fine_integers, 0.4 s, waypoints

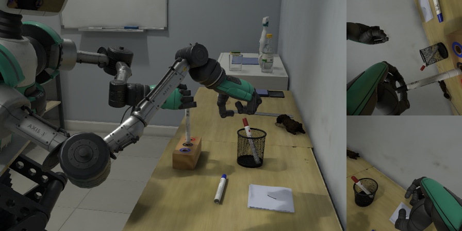R 673 -71 946, 15 26 -95, 99 1 16, 15, tips 18 26 106, 18 68 107, 6 44 74, -10 40 66, -22 39 60. L 559 104 933, 70 68 -23, -71 69 -13, 1, tips 14 -34 106, 19 -56 108, 6 -45 63, -11 -43 56, -22 -42 51. Base. Camera 473 -1024 1259, 3 95 -31, 100 -3 0
67348,-7126,94571,-21126,-21811,-4508,1481,1761,2614,10583,1752,6812,10748,625,4380,7417,-985,4001,6591,-2166,3860,5968,55946,10435,93271,-7993,16414,4522,141,1424,-3432,10620,1861,-5616,10776,630,-4530,6296,-1052,-4314,5608,-2168,-4212,5099,0,0,0

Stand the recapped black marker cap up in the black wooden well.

67349,-7118,94565,-21124,-21811,-4505,1448,1755,2610,10583,1754,6816,10744,626,4383,7428,-997,4001,6523,-2145,3861,5981,55999,10387,92204,-7995,16418,4529,0,1579,-3988,10329,2054,-4761,10321,630,-4536,6295,-991,-4293,5666,-2116,-4219,5098,0,-4,0
